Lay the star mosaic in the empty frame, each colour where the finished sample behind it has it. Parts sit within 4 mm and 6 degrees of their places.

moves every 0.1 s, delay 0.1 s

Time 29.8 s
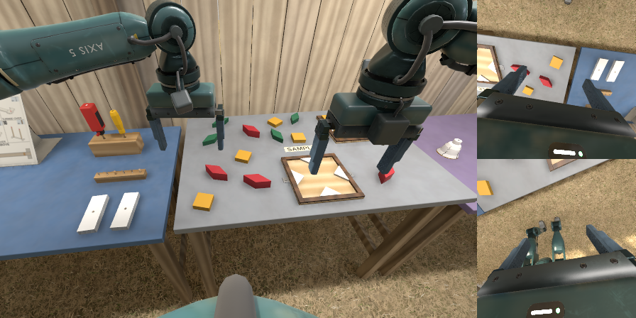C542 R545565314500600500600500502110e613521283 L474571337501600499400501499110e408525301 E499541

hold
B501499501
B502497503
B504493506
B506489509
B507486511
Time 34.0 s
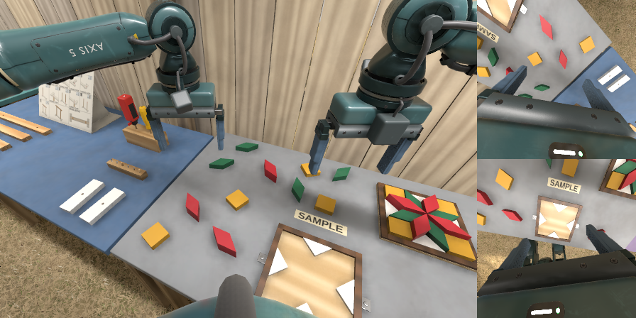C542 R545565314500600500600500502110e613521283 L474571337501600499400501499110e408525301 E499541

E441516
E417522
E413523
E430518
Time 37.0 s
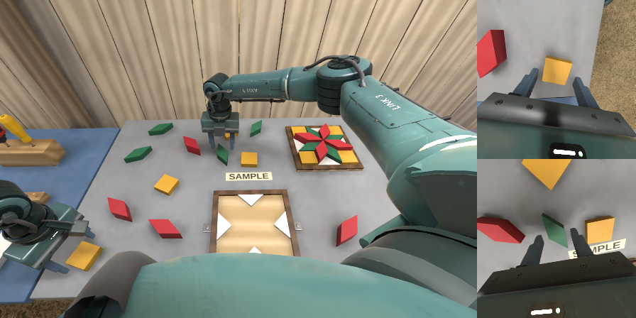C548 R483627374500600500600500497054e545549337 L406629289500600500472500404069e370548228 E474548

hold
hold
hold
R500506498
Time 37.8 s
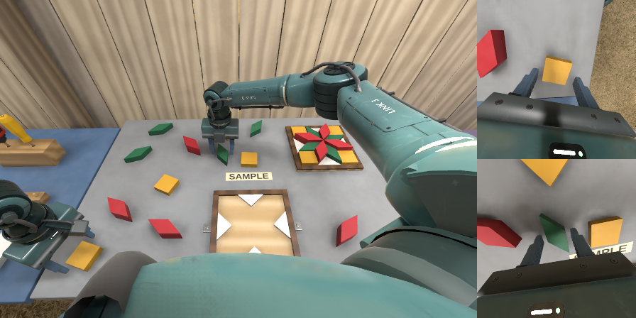C548 R483633373500600500600500497054e544551336 L406629289500600500472500404069e370548228 E474548

R500503500500500500460
R500501500500500500460
R500501500500499500490
R500501500500499500490
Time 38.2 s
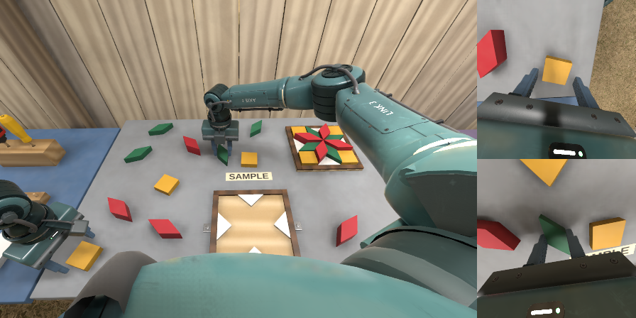C548 R483634373500600500600500497037e544552336 L406629289500600500472500404069e370548228 E474548

R500501500500500500490
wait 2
R500491499500501500500
R502481496500504500500
R509474485500514500500
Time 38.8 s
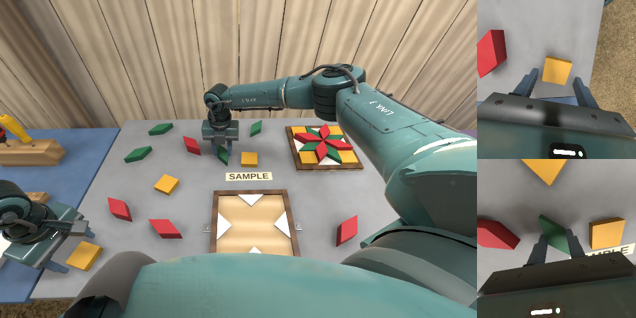C548 R483633373500600500600500497037e544552336 L406629289500600500472500404069e370548228 E474548

R517474473500524500500
R523482462500531500500
R527490454499536500500e541487495
R529497451499537500500
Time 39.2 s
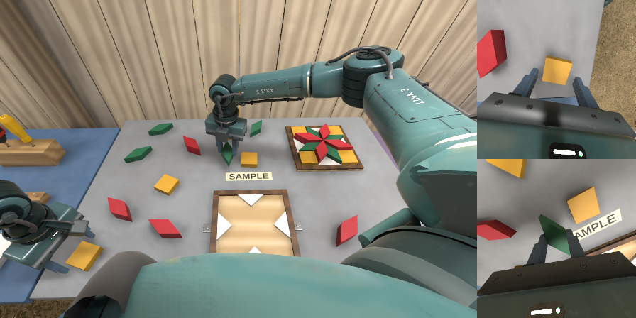C548 R490622362500600501594501465037e558545336 L406629289500600500472500404069e370548228 E474548

R529500451499537500500
R529501452499537499500
R529501452499537499500
R529501451499538500500
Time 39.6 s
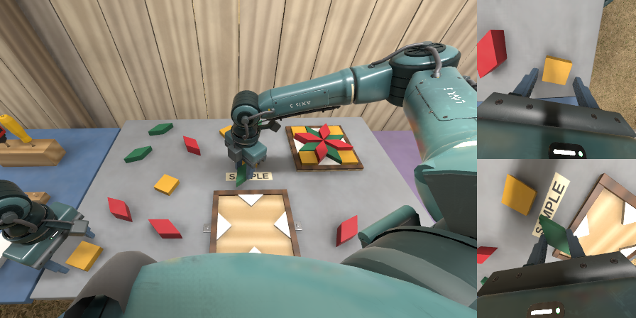C548 R503621341500600500561500420037e575543332 L406629289500600500472500404069e370548228 E474548

R528502452500536500500
R524505458500529499500e522504488
R520508466499521499500e517504490
R512511480499512500500e509504494
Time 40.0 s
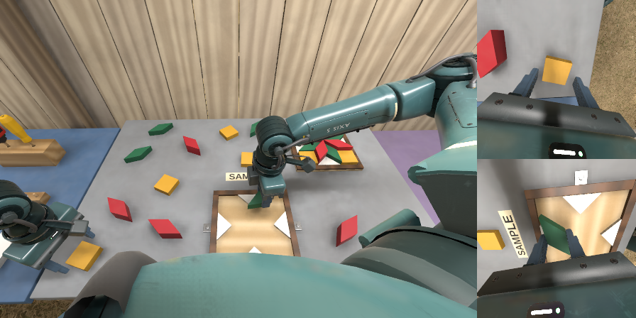C548 R515622321500600501513501401037e587545326 L406629289500600500472500404069e370548228 E474548

R505512492
R501509498
R500504500
hold
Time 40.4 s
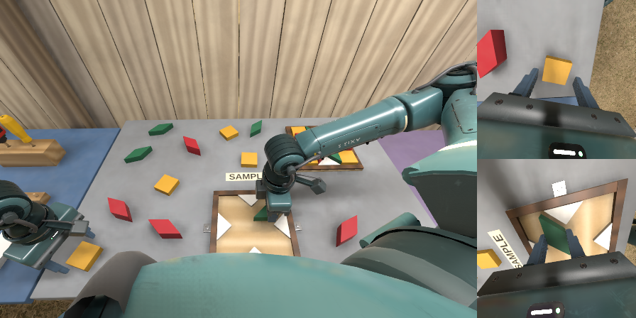C548 R519627315500600500503500400037e589547325 L406629289500600500472500404069e370548228 E474548

R500501500
hold
hold
hold
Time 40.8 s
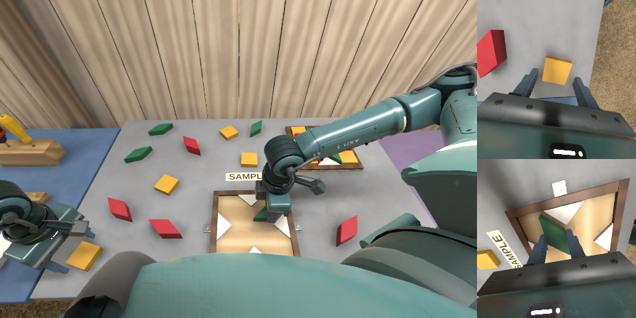C548 R519628315500600500503500400037e589547325 L406629289500600500472500404069e370548228 E474548

R500501500 L500501500
R500502499 L500503500
R500503499 L500504500
R500503499 L500504500
R500503499501499500500 L500505500
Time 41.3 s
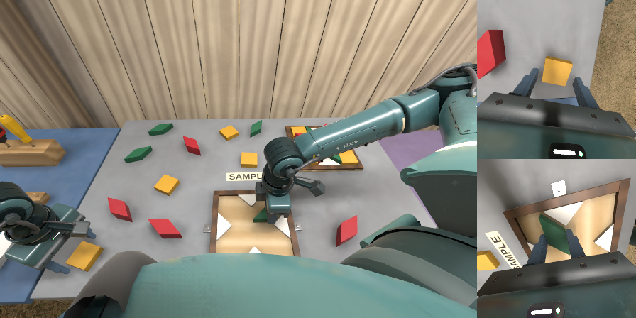C548 R519629315500600500503500400037e589547325 L406630289500600500472500404069e371549228 E474548

R500503499 L501505500
R500504499500500500500 L501505500
R500504500 L500505500
R500504500 L500504500
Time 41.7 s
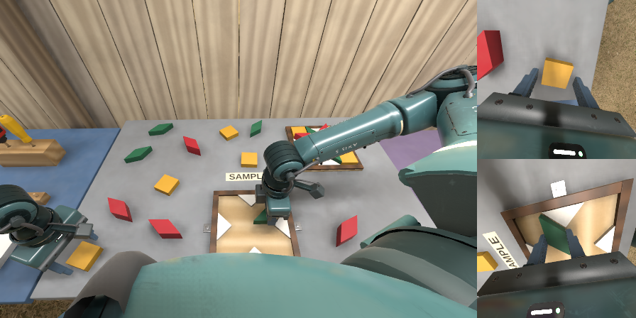C548 R519630314500600500503500400037e589548325 L406632289500600500472500404069e371550229 E474548

R501504500 L500504500
R501503500 L500505500
R500502500 L500505500
R500501500500500500510 L500503500501500500460
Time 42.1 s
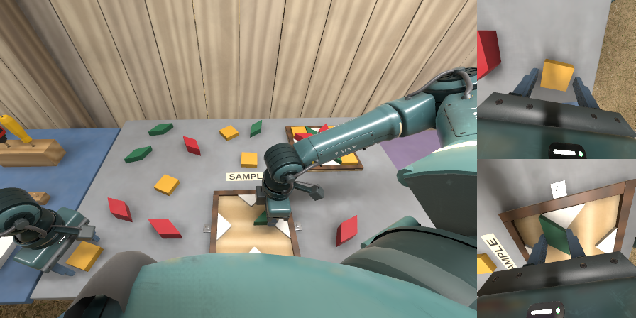C548 R519632314500600500503500400037e588549325 L406634289500600500472500404069e371551229 E474548

L500502500501500499460
L500502500500500499460
L500501500500500500460
L500500500500500500490
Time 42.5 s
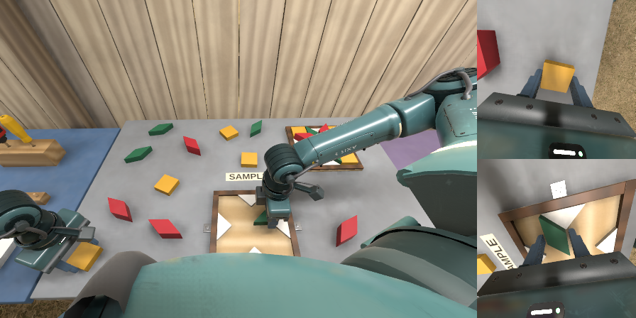C548 R519632314500600500503500400047e588549325 L406635289500600500472500404053e371551229 E474548

L500500500499500500490
L500500500500500500490
hold
L500500500500500500500
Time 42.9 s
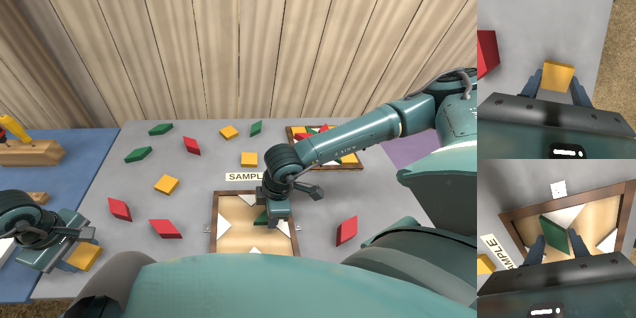C548 R519632314500600500503500400047e588549325 L406635289500600500472500404053e371551229 E474548

hold
hold
R500492500 L500491500
R499484502500501500500 L503482500500499500500
R499481513500505500500 L515475501500498500500
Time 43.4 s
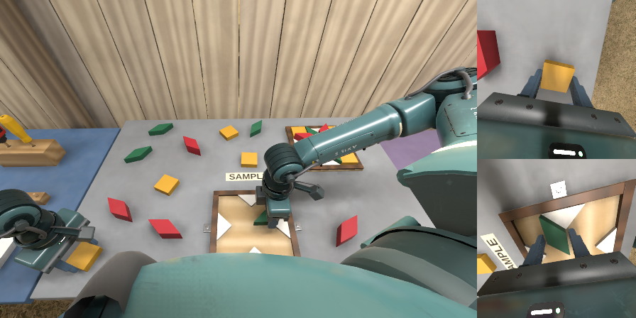C549 R519631314500600500503500400047e589548325 L406634289500600500472500404053e371550228 E474548

R499483526500511501506 L530473501500497500500
R498488542500521503500 L546480502500495501500
R497494554501530504500 L557489502500494501500e513500536
R497498559501534504500 L561496502500493500500e519504542
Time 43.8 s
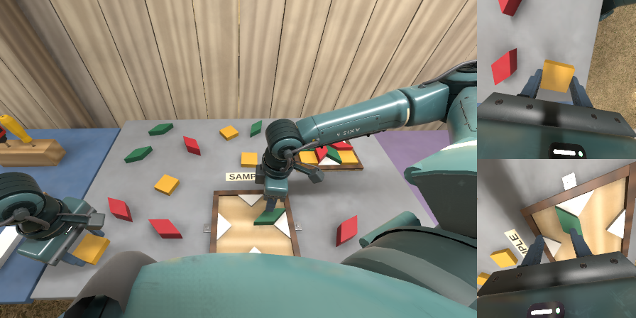C548 R518623326498600501485500401053e591545324 L419623290500600501477500403053e372548234 E474548

R496499559502534503500e492498506 L561500502500493499500
R497499560503535503500e488498508 L562501502500493499500
R497500560503534503500e485501509 L562500502500493500500
R498500560504534503500e482502510 L561500502500493500500
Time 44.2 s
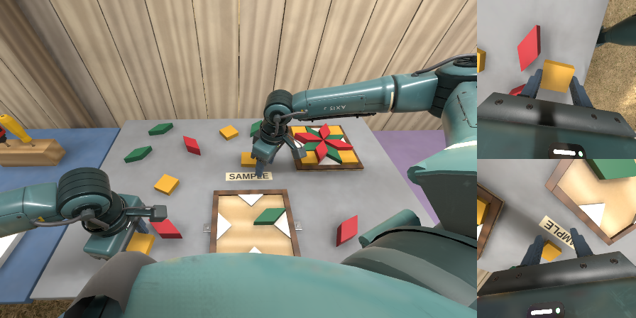C548 R517622352494600505437500422053e588544326 L446622291500600500488500401053e383551253 E474548

R498500560504534502500 L561501502500494500500
R498499561505535502500 L561501502501494499500
R498500560505535501500 L558502502501494499500
R499501559505533500500 L549505502500495500500
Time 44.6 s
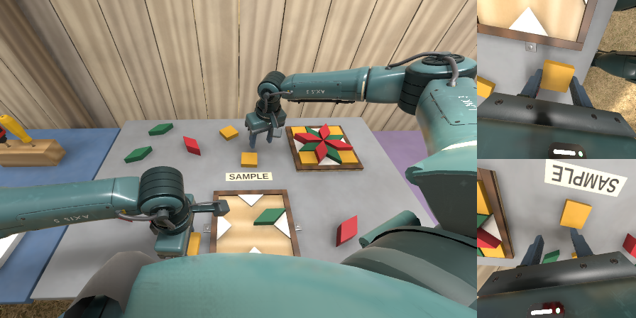C548 R515622379495599513406500465053e578546331 L473622292499600500497500400053e402556271 E474548

R498502556505531500500 L538507502500497500500
R498504547504523500500 L522510501
R499506536503514500500 L509512500
R499509520502506499500 L501509500
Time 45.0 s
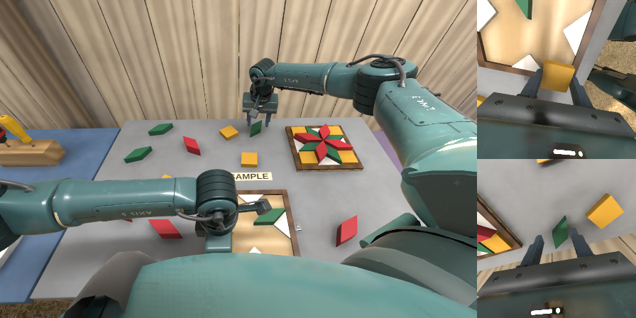C549 R515623403502598519400500510053e560549335 L490625292499600500502500400053e417561278 E474548

R499511508501501499500 L500504500
R500509502
L500501500
R500501500
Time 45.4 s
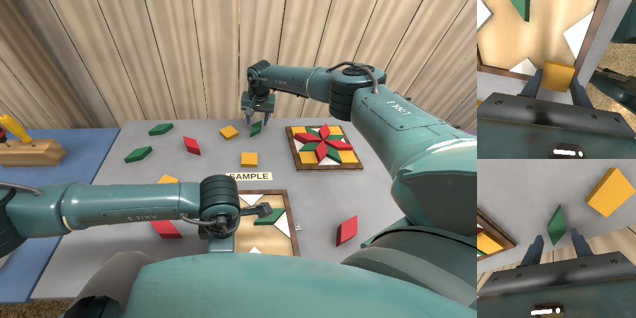C548 R514628408503598520401500516053e552553336 L491628292500600500502500400053e418562277 E474548

hold
hold
R500501500 L501500499
R500503500 L503502499500499499500
R499505499 L504503498
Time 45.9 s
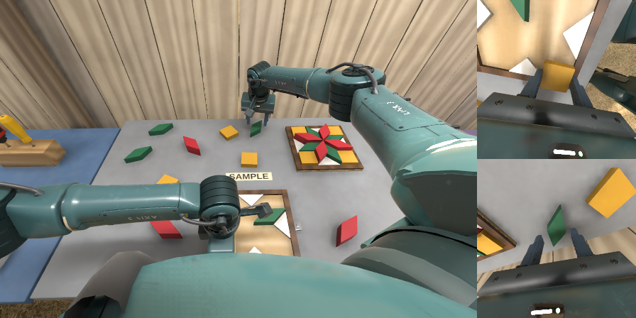C548 R514628408503598520401500515053e552553336 L491628292500600500502500400053e418562277 E474548

R499505499 L504504498500500499500
R499505499 L503504498
R499505499499499500500 L501504499
R499505499 L500504500
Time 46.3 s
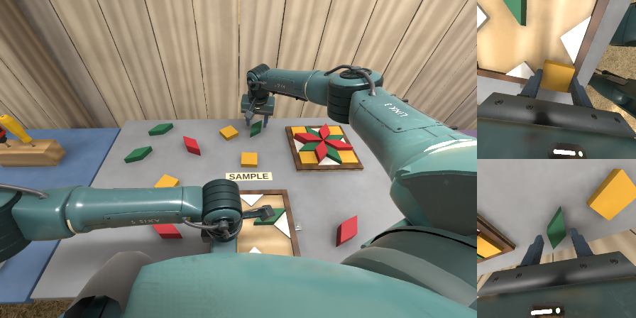C548 R514630408503598521401500515053e551554336 L493630291501600500503500400053e419564277 E474548

R500505499 L500504500
R500504500 L500503499
R500504500 L500503499
R500505500 L499503500
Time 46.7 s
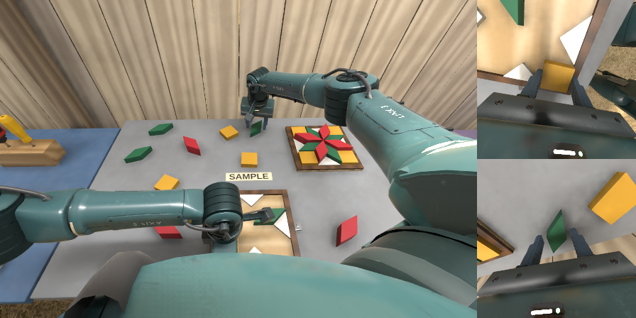C548 R514632407503598520401500514053e550555336 L493632291501600500503500400053e419564277 E474548

R500505500 L499503500
R500504500500500500460 L500502500499500500510
R500503500500500500460
R500501500500500500460
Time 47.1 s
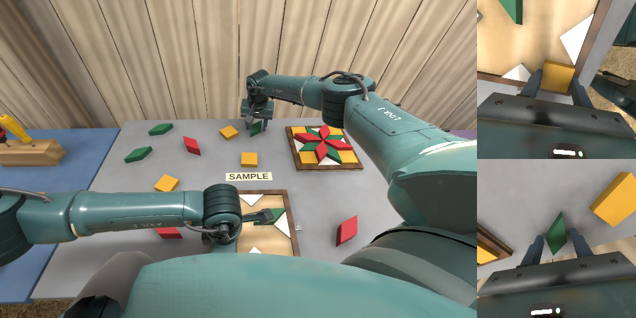C548 R514634407503598520401500514050e549556335 L492633291501600500503500400058e419565277 E474548

R500500500500500500460
hold
hold
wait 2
R499491499 L500491500
